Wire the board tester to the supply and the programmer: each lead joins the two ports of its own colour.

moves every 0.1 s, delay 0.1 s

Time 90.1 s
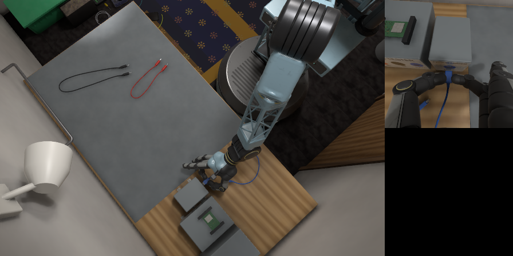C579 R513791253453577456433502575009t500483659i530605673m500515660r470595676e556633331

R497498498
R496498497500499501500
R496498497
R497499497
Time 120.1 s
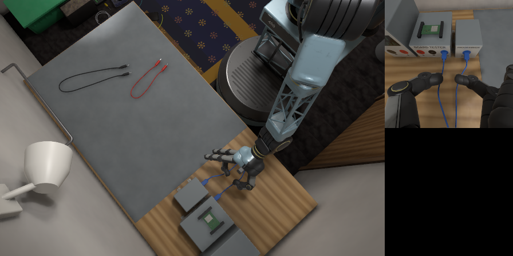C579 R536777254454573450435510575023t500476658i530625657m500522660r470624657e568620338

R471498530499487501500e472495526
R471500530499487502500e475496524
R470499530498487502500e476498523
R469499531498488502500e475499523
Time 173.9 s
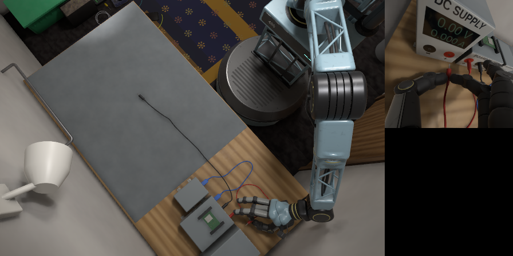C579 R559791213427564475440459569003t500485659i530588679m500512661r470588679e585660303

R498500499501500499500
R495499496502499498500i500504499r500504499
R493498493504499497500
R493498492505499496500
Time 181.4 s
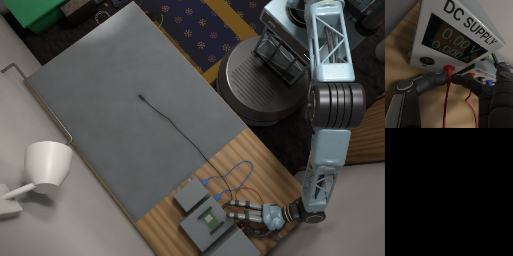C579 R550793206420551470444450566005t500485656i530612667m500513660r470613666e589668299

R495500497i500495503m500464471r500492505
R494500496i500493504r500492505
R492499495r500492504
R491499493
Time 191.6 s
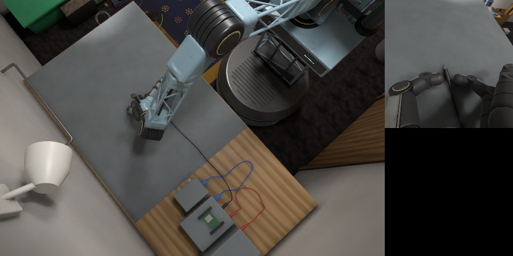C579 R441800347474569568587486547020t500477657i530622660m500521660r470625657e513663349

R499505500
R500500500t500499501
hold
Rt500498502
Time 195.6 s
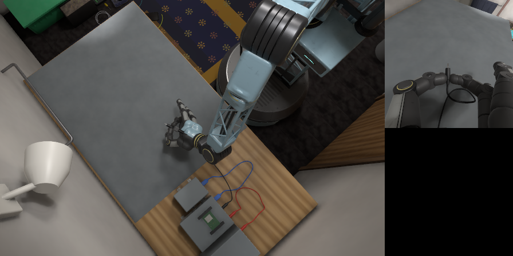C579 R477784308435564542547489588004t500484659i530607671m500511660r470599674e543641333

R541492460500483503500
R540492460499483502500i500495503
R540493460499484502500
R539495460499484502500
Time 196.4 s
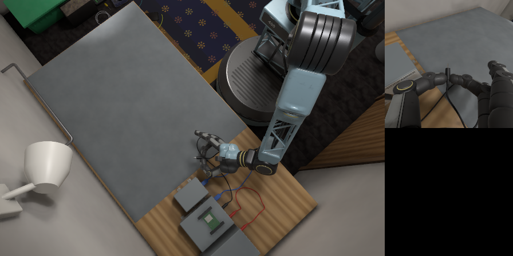C579 R509779274420560507503492600004t500484659i530597676m500511660r470595676e565636324

R539500459499486499500
R539501460499486499500
R539501460499487498500i500501499
R539503459500487498500m500482490
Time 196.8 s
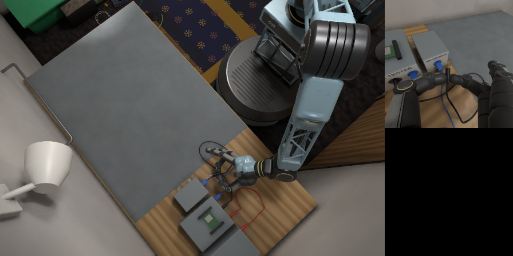C579 R525779258421561492484493598004t500484659i530597676m500511660r470595676e573636321

R539504459500488498500i500500499e517507489
R539506460501488498500t500515490i500498501m500480487e517509488
R539506459501488497500t500514491i500496501m500482489r500499500
R538507459501489497500i500497501
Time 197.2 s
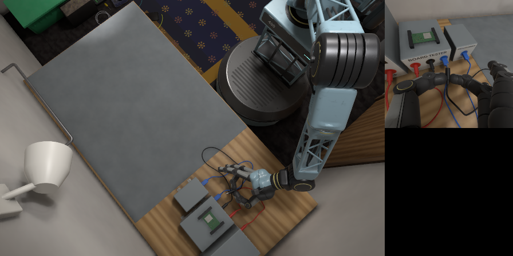C579 R541781241425563480468492594004t500484659i530596676m500511660r470595676e579639316

R537507459501489497500t500516489m500478486
R537508458501489497500t500518487i500501500m500474482r500501500
R536508458501489497500t500521485m500471479
R535509458501489497500t500523483m500468475
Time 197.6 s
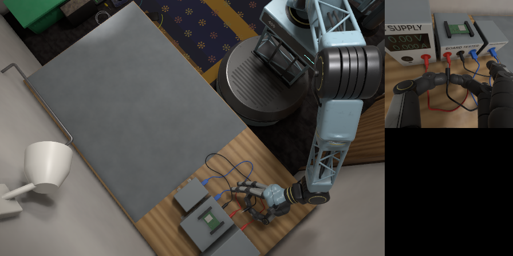C579 R556784224431567471454492589004t500484659i530595676m500511660r470595676e584645311

R534510456501489497500t500524482m500467474
R525511461501491498500t500526481m500465473
R514511469500493498500t500526480r500500499
R503508480t500527479m500465472
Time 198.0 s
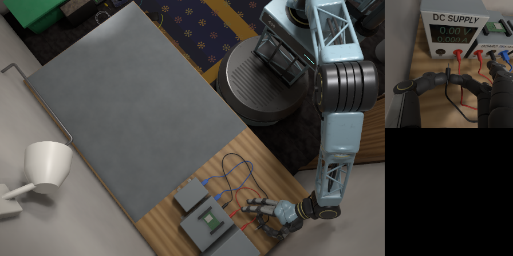C579 R568789207437569464443491582003t500484660i530595676m500510660r470595677e587653306

R498505490499498499500
R496503496
Rt500524481i500497501m500468476r500497502
Rt500521484i500493503m500473481r500493503
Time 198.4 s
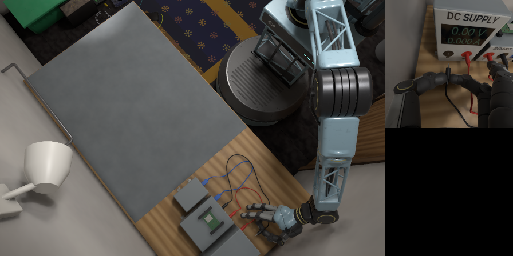C579 R568791203439570462441492580003t500484660i530595676m500510660r470595676e587657304

Rt500518487i500492503m500477486r500492503
Rt500515489i500496501m500482489r500496502
R499500500i500501499m500482489r500502500
Ri500505498r500504499
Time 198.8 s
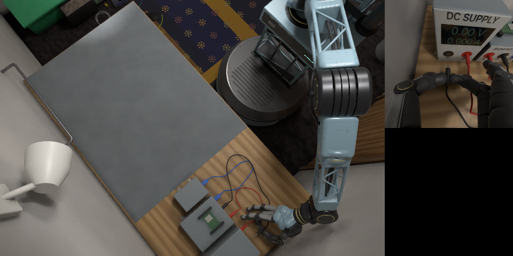C579 R568791203439570462441492580003t500484660i530588679m500511661r470588679e586657304

Rr500504498
hold
R496499497502500499500i500502499r500503499
R491498494503500497500
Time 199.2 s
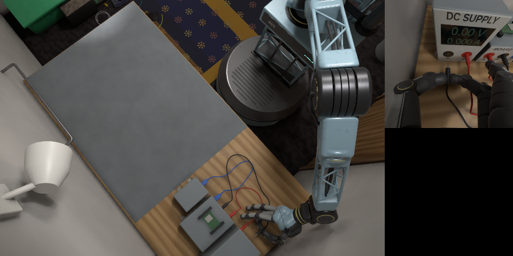C579 R568791203439570462441492580003t500484660i530592677m500511661r470592677e586657304

R488498492503500497500
R489499492
R493500494
R494500496
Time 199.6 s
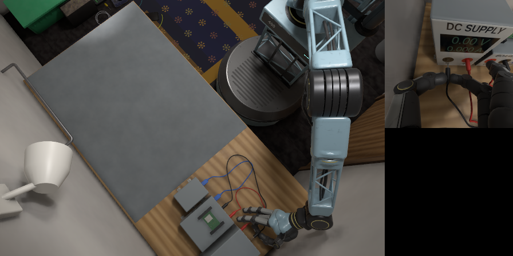C579 R564791200441573465441491580003t500484660i530593677m500511661r470594677e583659304

R496499498
R497499498
R498499497
R498499498
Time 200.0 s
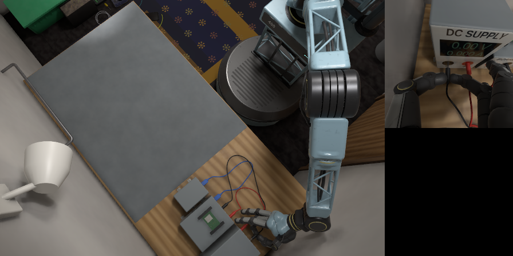C579 R562791199441573465441491580003t500484660i530593676m500511661r470594677e582660304

R497499498
R497499498
Ri500501500m500481489
Rt500518487m500477485
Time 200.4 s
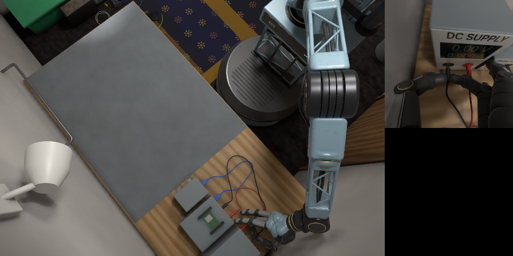C579 R561791198441573465441491580003t500484660i530594676m500511661r470594677e581660304

R498500499500500500500t500520485m500474482r500500499
Rt500522483m500470479
Rt500524481m500467475
Rt500526478m500464471r500501500
hold
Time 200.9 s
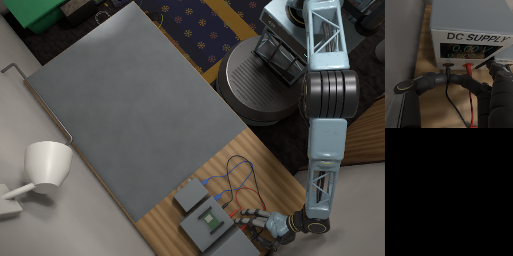C579 R561791198441573465441491580003t500484660i530594676m500511661r470594676e581660303

hold
hold
R497499499
hold
hold
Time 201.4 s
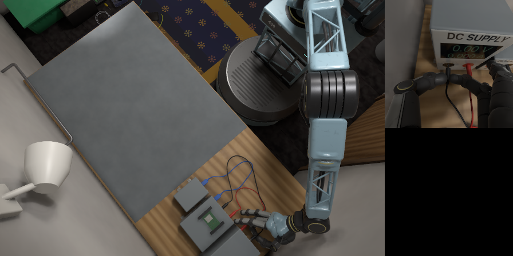C579 R561791198441573465441491580003t500484660i530595676m500511661r470595676e581660303

R497500499
Rt500519487m500474483
R498500499t500505497m500493497
Rt500499500m500500501
Rm500501500
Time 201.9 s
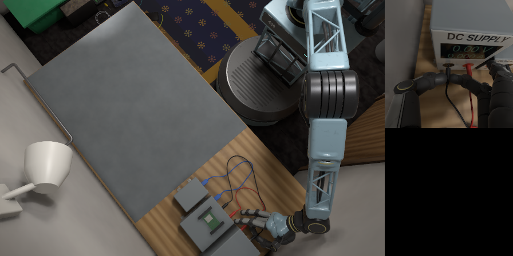C579 R561791198441573465441491580003t500484660i530595676m500511661r470595676e581661303

R499500500t500498500
Rm500502499
R499500501t500496500m500504500
Rt500494499i500510495m500507499r500512494
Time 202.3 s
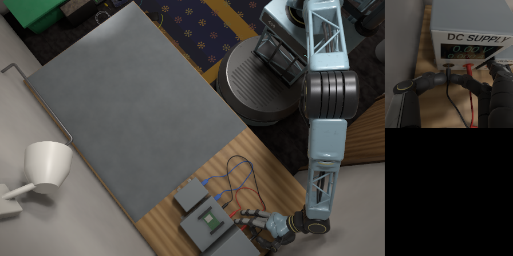C579 R561791198441573465441491581006t500483659i530595676m500512661r470595676e582661303

R499500501500499501500t500494499i500516492m500508500r500519489
R500501501498499504500t500496499i500527482r500519489
R501503501495499508500t500499499i500518487m500503500r500517488
R501505502492500512500i500512490r500517486
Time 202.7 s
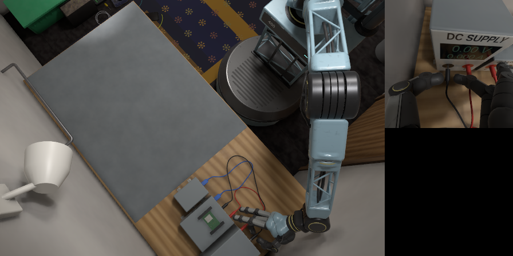C579 R561791198439570463441491580020t500477658i530616664m500520661r470612667e582661303

R501506503490500515500r500513489
R502506503489500517500i500503498r500513488
R502505502489500516500i500502499r500513487
R501505502491501513500r500514486
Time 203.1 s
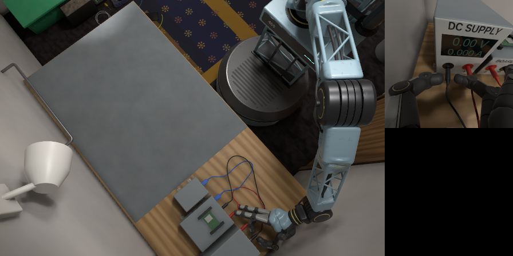C579 R561792198428551454442490581020t500477658i530625657m500521660r470621660e592665299

R501504502494501510500r500514485
R501503501496501507500
R501502501497500504500i500501499m500500499r500507492
hold
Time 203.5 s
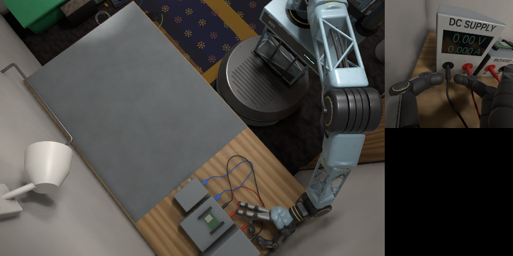C579 R561793198422539451443489582020t500477658i530624658m500521660r470630651e599671296

Rr500504495
Ri500502498m500499500r500502497
Rr500501498
Rr500499499
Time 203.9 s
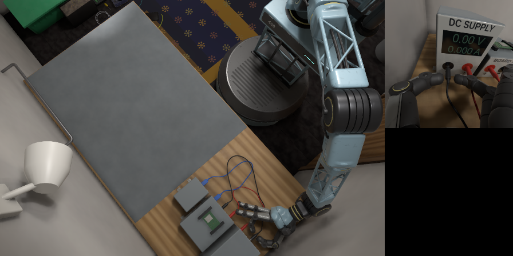C579 R561793198422538450443489582020t500477658i530623659m500521660r470630652e600672296

Rr500499499
Rr500500497
Rr500503495
Rr500505493
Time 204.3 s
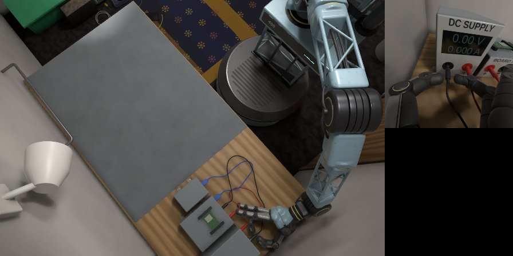C579 R561793198422538450443489582020t500477658i530623659m500520660r470625657e600672296

Rr500506491
R502501501r500507490
R503502502499501500500i500502498r500506492
Rt500504500m500496500r500500499
R502501501t500505500m500495500r500498502
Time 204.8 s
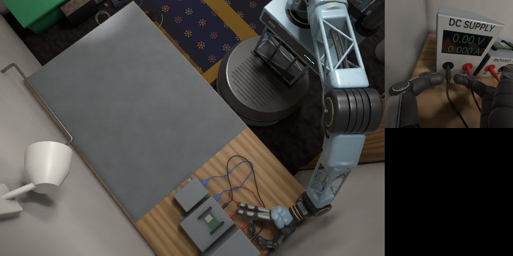C579 R561793198422537450443489582020t500477658i530623659m500520660r470627655e600672296

Rm500495500e505500500
Rt500504500m500495500r500501499
Rt500503500m500495500
Rt500503500m500495500
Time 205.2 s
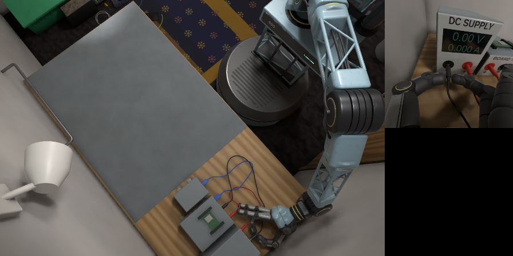C579 R562794198421537451444490582010t500482658i530622659m500515660r470623659e602672296

Rt500501500m500501500
Rt500503498i500502498m500495497r500501499
R498499501i500500499m500494497
R497498502r500499500
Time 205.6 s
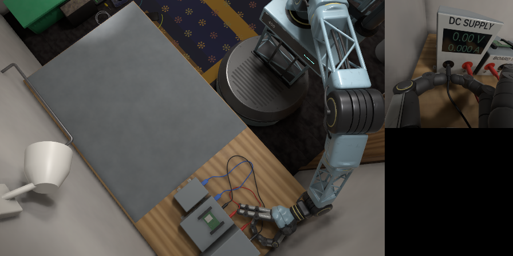C579 R562793198421537451444490582006t500484658i530621660m500513660r470622660e602672296

R496498501i500501499
R495499499
R494499497i500503497r500503498
R494499496
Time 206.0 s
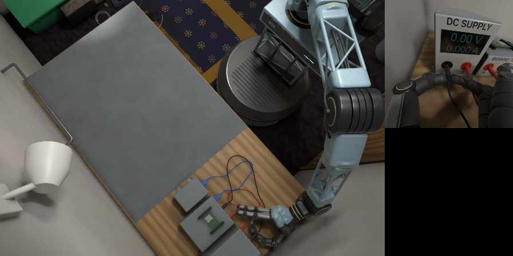C579 R561793198421537451444490582005t500483657i530618663m500512660r470617664e601672296

R494499496
R493500496
R492499495
R492499495
